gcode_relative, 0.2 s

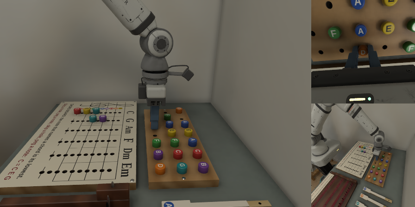R 616 150 14, 0 0 -100, 0 -100 0, 21. Camera 571 -434 305, 8 93 -37, 100 -7 2

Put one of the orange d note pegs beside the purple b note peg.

G91 G1 X-0.9 Y0.1 Z1.7 A0.0 B0.0 C0.0 S11.6
